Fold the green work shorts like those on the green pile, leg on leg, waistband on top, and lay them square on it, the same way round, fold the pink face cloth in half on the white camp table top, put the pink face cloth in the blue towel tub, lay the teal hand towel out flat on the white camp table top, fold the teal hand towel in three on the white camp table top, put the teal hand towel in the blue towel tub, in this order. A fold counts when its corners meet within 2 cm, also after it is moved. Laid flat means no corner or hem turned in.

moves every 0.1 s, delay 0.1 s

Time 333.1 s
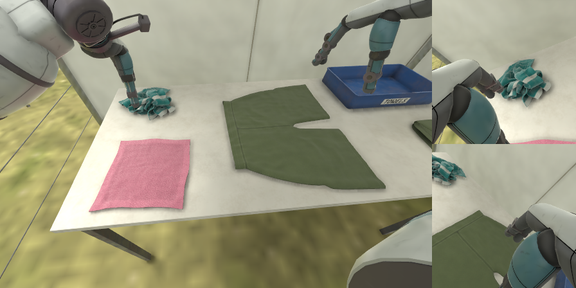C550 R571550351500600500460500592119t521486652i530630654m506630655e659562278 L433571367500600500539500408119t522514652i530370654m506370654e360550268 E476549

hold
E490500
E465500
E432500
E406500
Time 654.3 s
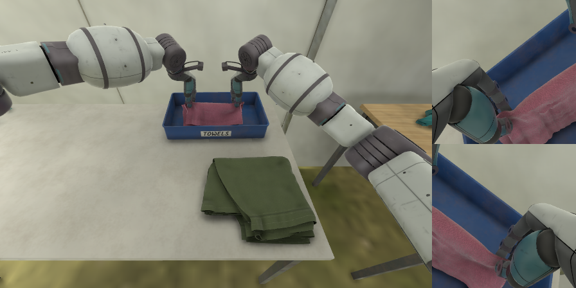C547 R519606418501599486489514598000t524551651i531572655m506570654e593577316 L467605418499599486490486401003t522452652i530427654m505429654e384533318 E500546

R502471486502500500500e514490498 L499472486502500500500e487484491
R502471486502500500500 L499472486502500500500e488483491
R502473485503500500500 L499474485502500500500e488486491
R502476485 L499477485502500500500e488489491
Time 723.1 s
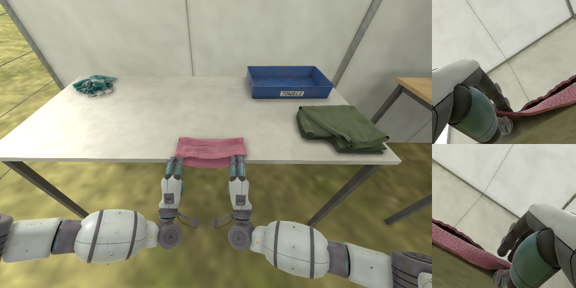C547 R514635355502499600500400499023t521537652i530580655m506580654e614624261 L460633356502500600501600500000t522451652i531432655m506436653e364602276 E500546

R500502500t500495501i500505500m500505500
R500503499t500492502i500503500m500502500
Rt500488502i500506500m500506500
Rt500490501i500506500m500505500
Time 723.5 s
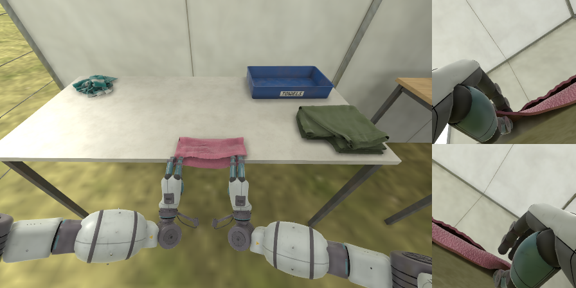C547 R514635354502499600500400499030t521534652i530585655m506585655e614624261 L460633356502500600501600500000t522450652i531432655m506436653e364602276 E500546

R500501500m500505500
hold
hold
hold
R496500501500497499500t500498500i500501500m500501500
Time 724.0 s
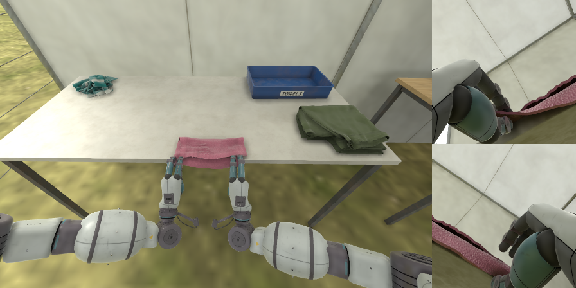C547 R514636354502499600500400499044t521526653i530590655m506590655e613624261 L460633356502500600501600500000t522450652i531432655m506436653e364602276 E500546

R493501501499494499500
R491501501499493500500t500497500i500502500m500503500
R490501500499492500500t500499500i500501500m500501500
R490501500499492500500t500497500i500503500m500503500
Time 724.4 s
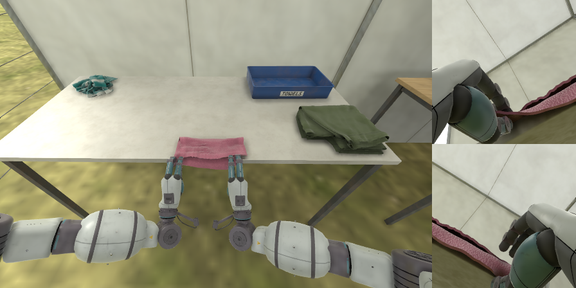C547 R510636355494499600500400499047t521524653i530592655m506592655e615623262 L459633356502500600501600500000t522450652i531432655m506436653e364602276 E500546

R491500500499493500500t500498500i500501500m500501500
R489500501500494500500t501497500i500502500m500502500e500496508
R488499501500495500500t501499500
R487499500500495500500t500498500i500502500m500502500
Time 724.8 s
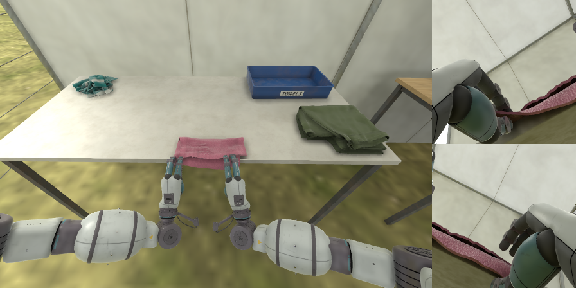C547 R505636355484500599500400500052t521522653i530594655m506594655e615621265 L459633356502500600501600500000t522450652i531432655m506436653e364602276 E500546

R488499500500495500500t500499500
R490499501500496500500
R492498501500496500500
R495497500500497500500
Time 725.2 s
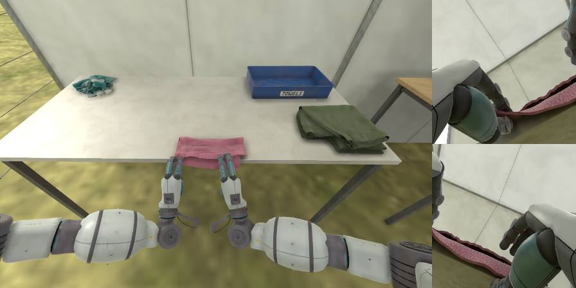C547 R500635355478500598500400500054t521521653i530595655m506596655e614621267 L460633356502500600501600500000t522450652i531432655m506436653e364601276 E500546

R498496500t500501500i499499500m500499500
R499495500
R499493500i500498500m500498500
R500492500t500504500i500498500
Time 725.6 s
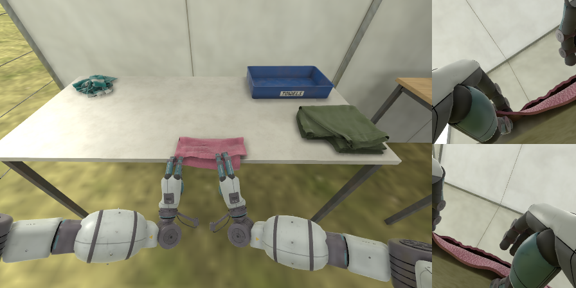C547 R499634355476500597500400500053t521521653i530595655m506595655e614620267 L460633356502500600501600500000t522450652i531432655m506436653e364601276 E500546

R500493500t500501500m500498500
R501494500t500503500i500498500
R502496500500501500500t499500500
R505497500500502500500t500502500m500499500
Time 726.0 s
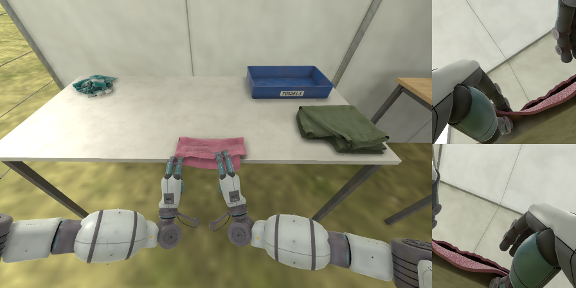C547 R499631355476500597500400500049t522524653i530593655m506593655e615620267 L460633356502500600501600500000t522450652i531432655m506436653e364601276 E500546

R506498500500503500500t500505499i500496499m500498499
R507498500500503500500t500501500i500499500m500499500
R507499500500504500500m500499500e501499499
R508500500500505500500
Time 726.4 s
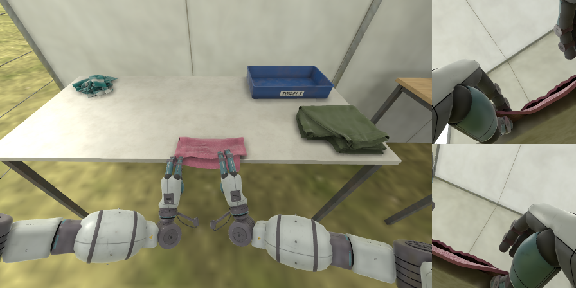C547 R502630355480500598500400500043t522527653i530590654m506591654e616620266 L460633356502500600501600500000t522450652i531432655m506436653e364601276 E500546

R508500500500505500500
R508501500500505500500
R508500500501506500500
R508500500500506500500
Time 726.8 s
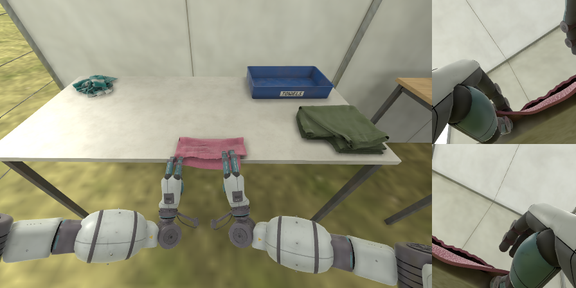C547 R506630355487500599500400500045t521525653i530591655m506591654e616620265 L460633356502500600501600500000t522450652i531432655m506436653e364602276 E500546

R509500500500506500500
R510500500500505500500
R510500500500505500500
R510500500500505500500t500503500i500498500m500499500
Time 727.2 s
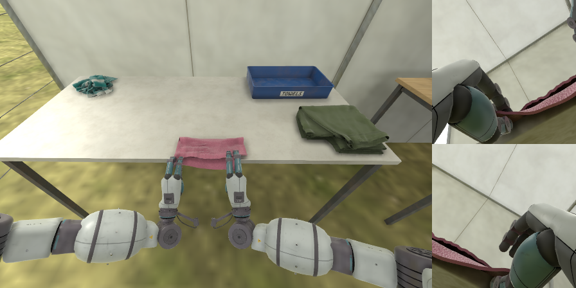C547 R510630355495500600500400500045t521525653i530591655m506591654e616622263 L460633356502500600501600500000t522450652i531432655m506436653e364602276 E500546

R510500500500505500500t500501500i500499500
R506500500500504500500t500503500i500498500
Rt500499500i500501500
R500501500
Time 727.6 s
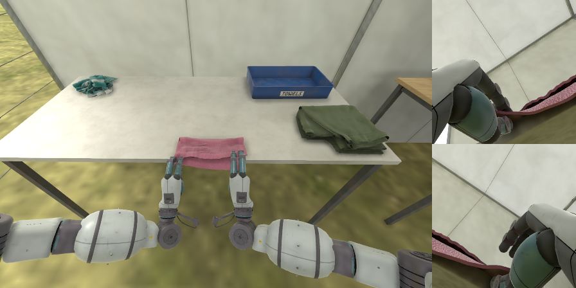C547 R514630355502500600500400500043t521527653i530590655m506590654e616622261 L459633356502500600500600500000t522450652i531432655m506436653e364602276 E500546

Ri500501500
R500500500
Rt500501500i500498500m500498500
R500501497t500502500m500499500
R500502495t501507499i500495499m500498499
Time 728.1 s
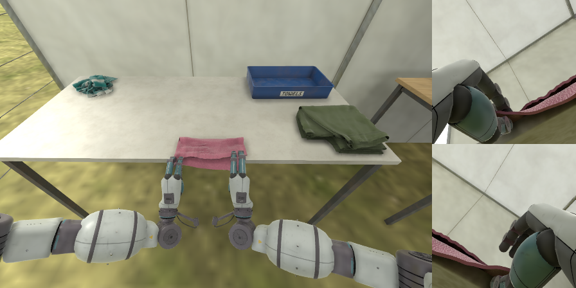C547 R514630355502500600500400500044t521526653i530590655m506590654e616623261 L460633356502500600501600500000t522450652i531432655m506436653e364602276 E500546

R500502494t500502500i500498500m500498500e502499501
R500502495t500502500i500498500m500499500
R500502496t500508499i500495500m500497500
R500502496500499500500t500501500i500498500m500498500
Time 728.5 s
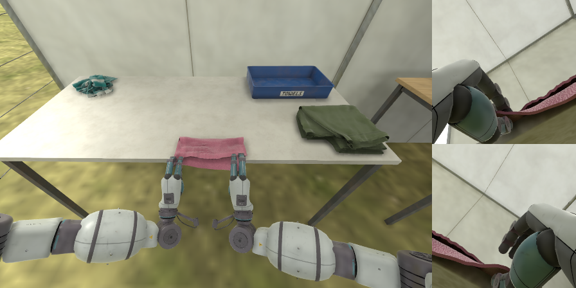C547 R514630352502500600500400500037t522530653i530587654m506588654e616622261 L460633356502500600501600500000t522450652i531432655m506436653e364601276 E500546

R500502497t500503500i500496500m500496500
R500502499t499501501i500496501m500496501
R500502500i500496500m500496500
R500502500t500503500i500495500m500495500
